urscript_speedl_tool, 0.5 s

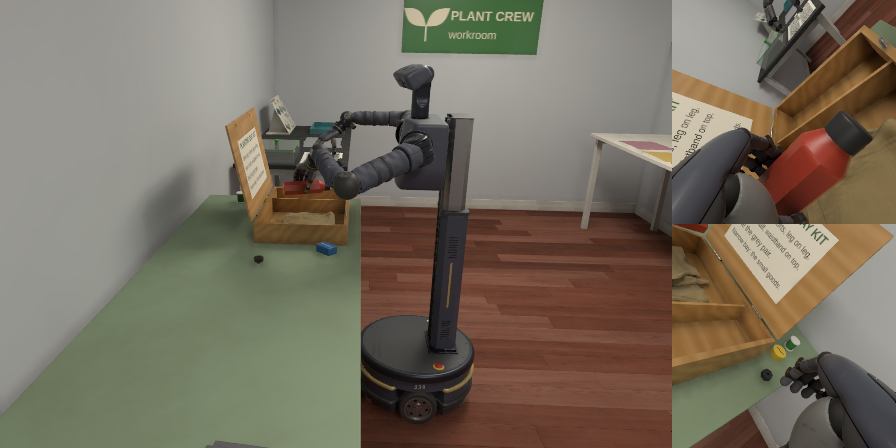R -45 575 2678, -13 99 -7, -87 -14 -46, 72, tips 15 3 125, 21 90 125, 4 90 126, -13 91 122, -27 91 109. L -120 600 2161, -27 96 11, 23 17 -96, 53, tips 15 -15 124, 21 -83 125, 4 -84 125, -12 -84 122, -28 -79 109. Base. Camera 1588, 1 33 94, 100 -2 0

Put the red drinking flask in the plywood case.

speedl(in_tool([0.000, 0.000, 0.000, 0.00, 0.00, 0.00]), a=5) # right
rq_move(64) # right
set_thumb([0.000, 0.000, 0.000]) # right
set_index([0.000, 0.000, 0.000]) # right
set_middle([0.000, 0.000, 0.000]) # right
set_ring([0.000, 0.000, 0.000]) # right
set_little([0.000, 0.000, 0.000]) # right
speedl(in_tool([0.012, -0.219, 0.039, 0.02, 0.00, 0.07]), a=5) # left
rq_move(154) # left
set_thumb([0.003, 0.000, 0.002]) # left
set_index([0.000, 0.000, 0.000]) # left
set_middle([0.000, 0.000, 0.000]) # left
set_ring([0.000, 0.000, 0.000]) # left
set_little([0.000, 0.000, 0.000]) # left
set_base([0.000, 0.000, 0.000])
